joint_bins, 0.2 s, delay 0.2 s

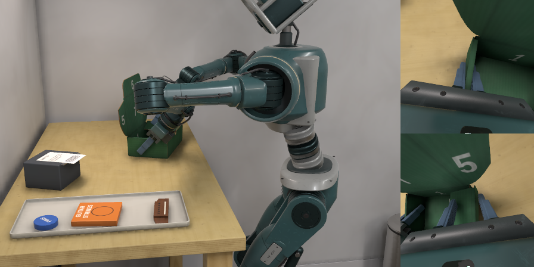R joints 86 45 -93 117 -123 56 -111, 502 -83 68, 52 36 -77, 28 -93 -24, 48. L joints 91 35 -109 125 -142 83 -74, 467 120 26, 67 8 -74, 11 -99 0, 9. Torso joints 394. Base. Camera -158 1500 512, 28 -92 -27, -96 -29 0

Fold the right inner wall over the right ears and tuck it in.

123 114 120 130 100 155 151 97 128 128 128 128 128 128 128 17 128 128 128 128
